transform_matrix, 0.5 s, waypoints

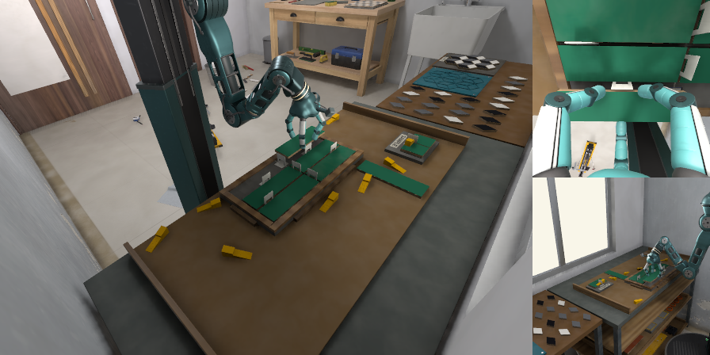R 393 -72 77, 2 -1 -100, -84 -55 -1, 64, tips 0 -35 151, 32 18 151, -42 25 152. Base. Camera 521 -842 563, -26 72 -64, 96 28 -7
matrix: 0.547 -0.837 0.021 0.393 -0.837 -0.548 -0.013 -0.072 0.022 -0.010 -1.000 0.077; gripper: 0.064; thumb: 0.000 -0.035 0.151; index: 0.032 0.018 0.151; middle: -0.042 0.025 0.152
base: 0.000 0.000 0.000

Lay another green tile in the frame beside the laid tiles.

matrix: 0.549 -0.836 0.023 0.394 -0.836 -0.549 -0.012 -0.075 0.023 -0.012 -1.000 0.055; gripper: 0.049; thumb: 0.000 -0.031 0.150; index: 0.024 0.013 0.149; middle: -0.026 0.014 0.149
